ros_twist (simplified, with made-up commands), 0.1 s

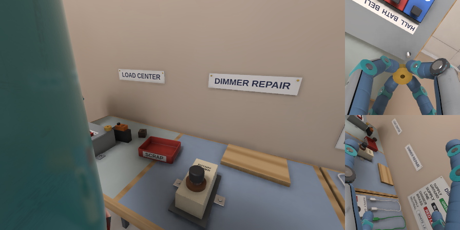R 402 -236 1167, 3 100 -7, 100 -3 5, 126, tips 0 -73 123, 72 0 123, 0 72 123, -72 0 123. L 85 797 955, 0 1 -100, -97 -24 0, 17, tips 0 15 122, 15 0 122, 0 -16 121, -16 0 121. Base. Head 58 21. Camera 125 79 1152, 50 79 -36, 85 -53 0

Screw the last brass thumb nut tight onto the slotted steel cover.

right_twist: {linear: {x: 0.000, y: 0.000, z: 0.000}, angular: {x: 0.00, y: 0.00, z: 0.00}}
right_gripper: {position: 0.126}
right_thumb: {thumb_x: 0.000, thumb_y: 0.000, thumb_z: 0.000}
right_index: {index_x: 0.000, index_y: 0.000, index_z: 0.000}
right_middle: {middle_x: 0.000, middle_y: 0.000, middle_z: 0.000}
right_ring: {ring_x: 0.000, ring_y: 0.000, ring_z: 0.000}
left_twist: {linear: {x: -0.032, y: -0.020, z: 0.022}, angular: {x: -0.07, y: 0.05, z: 0.55}}
left_gripper: {position: 0.003}
left_thumb: {thumb_x: 0.000, thumb_y: 0.000, thumb_z: 0.000}
left_index: {index_x: 0.000, index_y: 0.000, index_z: 0.000}
left_middle: {middle_x: 0.000, middle_y: 0.000, middle_z: 0.000}
left_ring: {ring_x: 0.000, ring_y: 0.000, ring_z: 0.000}
cmd_vel: {linear: {x: 0.000, y: 0.000}, angular: {z: 0.00}}
head: {pan: 0.00, tilt: 0.00}
